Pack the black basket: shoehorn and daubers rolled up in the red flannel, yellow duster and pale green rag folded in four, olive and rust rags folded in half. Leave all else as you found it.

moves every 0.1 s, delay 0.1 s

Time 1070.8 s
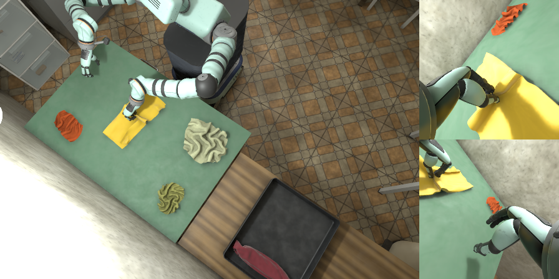C576 R365782398500600500458500409051t513507605i518571605m503571605e343765482 L405807352499600499566502575000t513473605i518462604m503461605e493741360

L501487501
L501487501
L501488501
L501488500
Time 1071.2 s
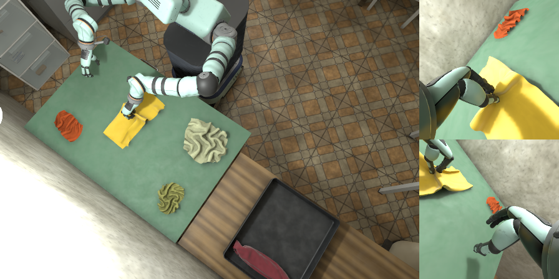C576 R365782398500600500458500409051t513507605i518571605m503571605e343765482 L405802352499600499566502575000t513473605i518462604m503461605e493739360

L502488500
L501488501
L501488501
L501488500
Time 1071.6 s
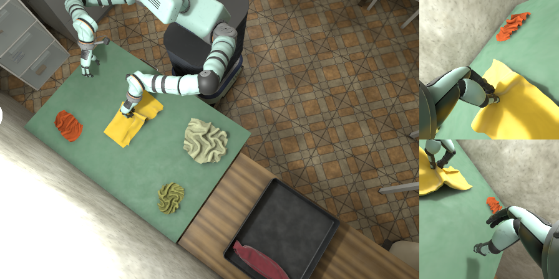C576 R365782398500600500458500409051t513507605i518571605m503571605e343765482 L405797352499600499566502575000t513473605i518462604m503461605e494737361

L501492500
hold
hold
hold
L501493501
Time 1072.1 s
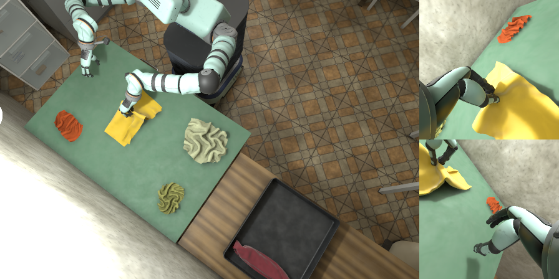C576 R365782398500600500458500409051t513507605i518571605m503571605e343766482 L405795352499600499566502575000t513473605i518462604m503461605e495737361

L501487501499500501500
L501483501498499501500
L502482500
L501482500499500501500e500493504
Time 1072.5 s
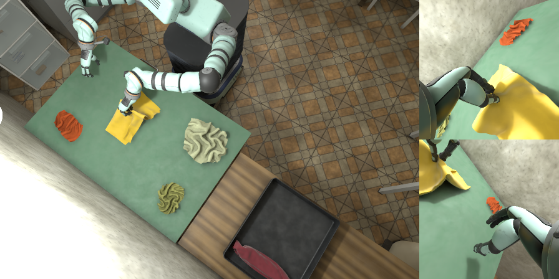C576 R365782398500600500458500409051t513507605i518571605m503571605e343765482 L405790352498600497565503576000t513473605i518462604m503461605e495734362

L501482500498500502500
L501482501
L501482501499500501500
L502481500498499501500
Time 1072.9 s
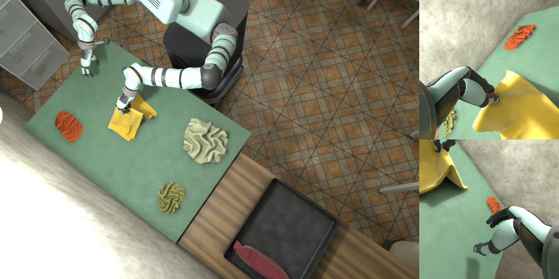C576 R365782398500600500458500409051t513507605i518571605m503571605e343766482 L404782352496600495565506576000t513473605i518462604m503461605e497730364

L502481499498499502500
L501482499
L501482498499500501500
L502482498497500502500
